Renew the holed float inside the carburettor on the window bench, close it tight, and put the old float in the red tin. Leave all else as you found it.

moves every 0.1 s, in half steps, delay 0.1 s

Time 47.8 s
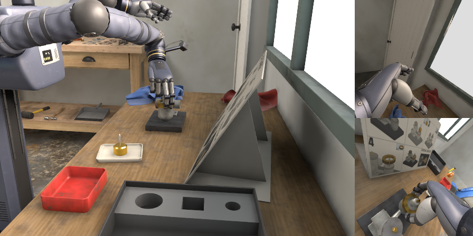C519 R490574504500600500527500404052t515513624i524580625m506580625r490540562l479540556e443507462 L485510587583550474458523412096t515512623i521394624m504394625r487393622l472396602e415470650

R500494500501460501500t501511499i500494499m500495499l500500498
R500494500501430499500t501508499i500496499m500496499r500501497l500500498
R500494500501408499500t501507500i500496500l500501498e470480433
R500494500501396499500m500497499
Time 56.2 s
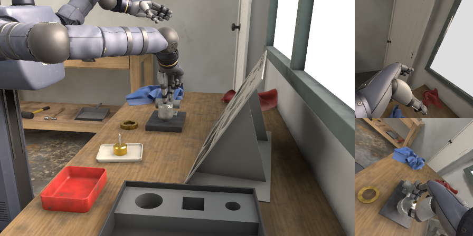C519 R490570504500600500511500599026t515527624i524568625m506568625r490540566l479539559e429519432 L485510587583550474458523412096t515512623i521394624m504394625r487393622l472396602e415470650

Rt500504500i500497500m500496500
Rt500505500i500495500m500494500
Rt500505500i500495500m500494500
Ri500496500m500495500
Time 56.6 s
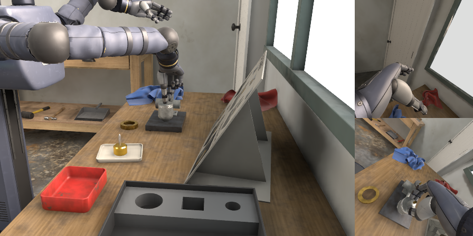C519 R490570504500600500511500599018t515531624i524564625m506563625r490540566l479539559e429519432 L485510587583550474458523412096t515512623i521394624m504394625r487393622l472396602e415470650

Rt500505500i500495500m500494500
Rt500499500i500495500m500499500
Rt500503499i500499500m500498499
Rt501508498i499499499m500497498r500500499l500500499
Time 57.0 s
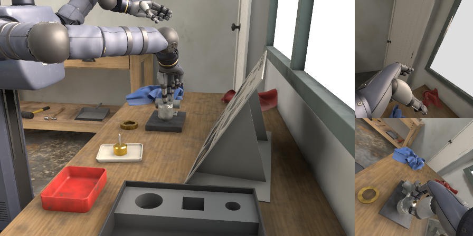C519 R490570504500600500511500599014t515531625i524560626m506560626r490540566l479539559e429519432 L485510587583550474458523412096t515512623i521394624m504394625r487393622l472396602e415470650

Rt501511497i499499499m500496498r500500497l501500497
R500498500t501508498m500497499
R500484500t500507498i500497499r500500497
R499468499r500500497l500500498e496478498
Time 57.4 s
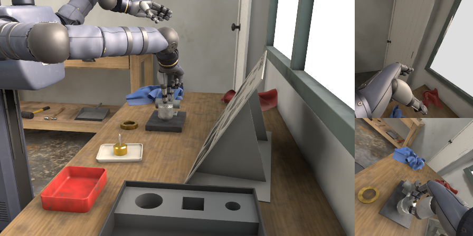C519 R490570504500600500511500599012t515533625i524561626m507560626r490540564l479539557e429519432 L485510587583550474458523412096t515512623i521394624m504394625r487393622l472396602e415470650

R496456496r500500497l500500498
R491456487500494500500i499496499m499496498r500500497l500500498
R477484462500484500500t500507498r500501498l500501498
R463518437501474501500r500501498
